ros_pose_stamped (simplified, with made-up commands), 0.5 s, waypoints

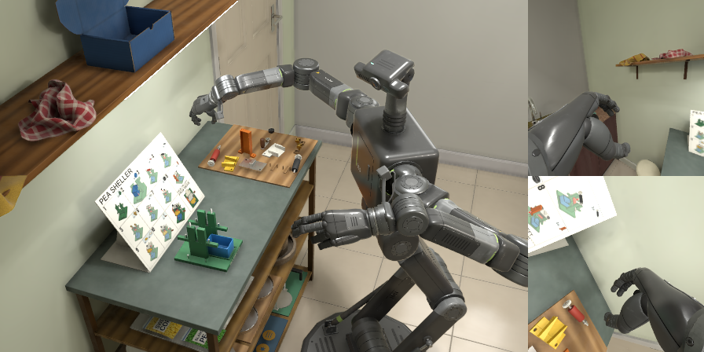R 513 -558 238, -11 -41 -90, 97 -25 0, 40, tips 15 19 124, 24 74 125, 6 74 126, -10 40 66, -21 39 59. L 334 419 508, 61 -45 -66, -80 -35 -50, 61, tips 15 -8 124, 24 -85 125, 6 -85 125, -10 -40 66, -21 -39 59. Base. Camera 557 1368 1382, -11 -80 -59, -99 16 -3
right_pose: {position: {x: 0.5135, y: -0.5579, z: 0.2379}, orientation: {x: 0.773, y: 0.596, z: -0.172, w: 0.135}}
right_gripper: {position: 0.0396}
right_thumb: {thumb_x: 0.0152, thumb_y: 0.0195, thumb_z: 0.1241}
right_index: {index_x: 0.0240, index_y: 0.0742, index_z: 0.1253}
right_middle: {middle_x: 0.0060, middle_y: 0.0739, middle_z: 0.1256}
right_ring: {ring_x: -0.0102, ring_y: 0.0400, ring_z: 0.0657}
right_little: {little_x: -0.0211, little_y: 0.0387, little_z: 0.0595}
left_pose: {position: {x: 0.3337, y: 0.4190, z: 0.5082}, orientation: {x: -0.708, y: 0.572, z: -0.415, w: 0.016}}
left_gripper: {position: 0.0614}
left_thumb: {thumb_x: 0.0148, thumb_y: -0.0083, thumb_z: 0.1244}
left_index: {index_x: 0.0239, index_y: -0.0847, index_z: 0.1254}
left_middle: {middle_x: 0.0061, middle_y: -0.0847, middle_z: 0.1253}
left_ring: {ring_x: -0.0098, ring_y: -0.0400, ring_z: 0.0658}
left_little: {little_x: -0.0215, little_y: -0.0395, little_z: 0.0595}
base: {forward: 0.0000, left: 0.0000, turn_left: 0.000}

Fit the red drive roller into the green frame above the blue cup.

right_pose: {position: {x: 0.4900, y: -0.6405, z: 0.0600}, orientation: {x: 0.806, y: 0.549, z: -0.183, w: 0.125}}
right_gripper: {position: 0.0395}
right_thumb: {thumb_x: 0.0152, thumb_y: 0.0194, thumb_z: 0.1241}
right_index: {index_x: 0.0236, index_y: 0.0740, index_z: 0.1253}
right_middle: {middle_x: 0.0060, middle_y: 0.0732, middle_z: 0.1251}
right_ring: {ring_x: -0.0104, ring_y: 0.0402, ring_z: 0.0658}
right_little: {little_x: -0.0207, little_y: 0.0386, little_z: 0.0593}
left_pose: {position: {x: 0.3337, y: 0.4190, z: 0.5081}, orientation: {x: -0.708, y: 0.571, z: -0.415, w: 0.015}}
left_gripper: {position: 0.0616}
left_thumb: {thumb_x: 0.0149, thumb_y: -0.0081, thumb_z: 0.1243}
left_index: {index_x: 0.0238, index_y: -0.0849, index_z: 0.1254}
left_middle: {middle_x: 0.0060, middle_y: -0.0849, middle_z: 0.1253}
left_ring: {ring_x: -0.0098, ring_y: -0.0400, ring_z: 0.0659}
left_little: {little_x: -0.0213, little_y: -0.0395, little_z: 0.0595}
base: {forward: -0.0001, left: 0.0000, turn_left: 0.000}
